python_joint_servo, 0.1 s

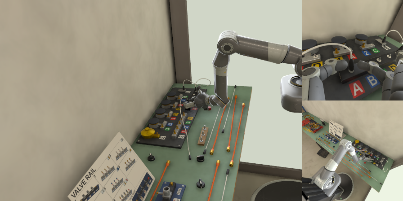R joints -5 67 -14 112 45 -75 121, 714 -190 63, 83 -45 -32, -46 -89 4, 22, tips 0 -24 158, 30 113 166, 0 21 160, -30 113 166. Torso joints 878. Base. Camera 273 1548 1019, 33 -82 -46, -94 -32 -12
arm.servo_j([-0.091, 1.162, -0.250, 1.953, 0.778, -1.313, 2.106])
arm.gripper.move(0.022)
arm.move_thumb(0.000, -0.024, 0.158)
arm.move_index(0.030, 0.113, 0.166)
arm.move_middle(0.000, 0.021, 0.160)
arm.move_ring(-0.030, 0.113, 0.166)
torso.move(0.878)
base.move(0.000, 0.000, 0.000)

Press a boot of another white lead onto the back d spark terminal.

arm.servo_j([-0.070, 1.074, -0.255, 1.971, 0.629, -1.074, 2.017])
arm.gripper.move(0.023)
arm.move_index(0.030, 0.123, 0.159)
arm.move_middle(0.000, 0.022, 0.160)
arm.move_ring(-0.030, 0.124, 0.157)
